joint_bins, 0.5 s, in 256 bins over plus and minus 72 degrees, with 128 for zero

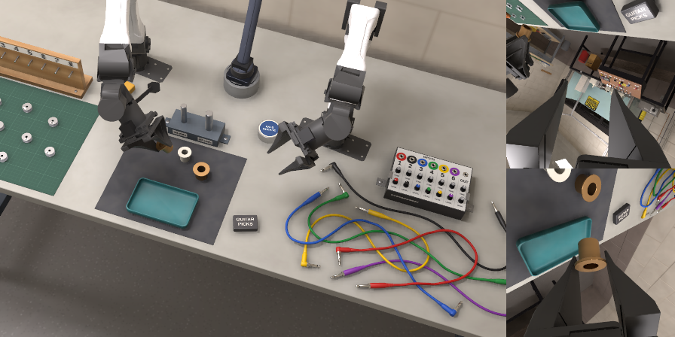R joints 25 8 101 39 58 16, 364 -47 135, 17 66 -73, -37 73 57, 34. L joints -10 -31 128 39 44 -17, 320 230 186, 60 -63 -50, 57 77 -29, 54. Camera 1238 493 1562, -53 -18 -83, -41 91 6

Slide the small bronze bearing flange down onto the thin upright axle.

123 126 125 128 100 155 81 153 111 153 75 130 176 184
